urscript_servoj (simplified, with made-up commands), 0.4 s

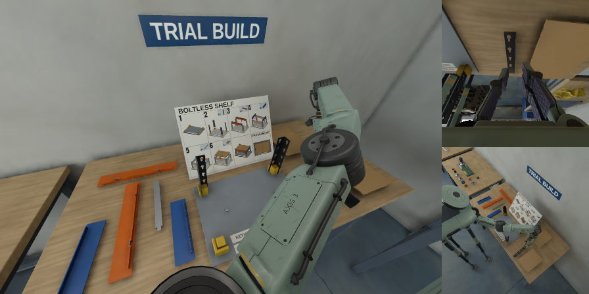R joints 71 111 -118 36 -78 113 -49, 502 -576 121, -49 -4 -87, 8 -100 1, 26. Torso joints 616. Base. Head -20 39. Camera 237 -29 506, 73 -26 -63, -34 -94 0
servoj([1.2411, 1.9415, -2.0509, 0.6235, -1.3621, 1.9677, -0.8600])
rq_move(200)
set_torso([0.616])
set_base([0.000, 0.000, 0.0000])
set_head([-0.3438, 0.6815])

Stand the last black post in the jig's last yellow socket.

servoj([1.2850, 1.9117, -2.0458, 0.7220, -1.3627, 1.9113, -0.7895])
set_base([0.000, 0.000, 0.0002])
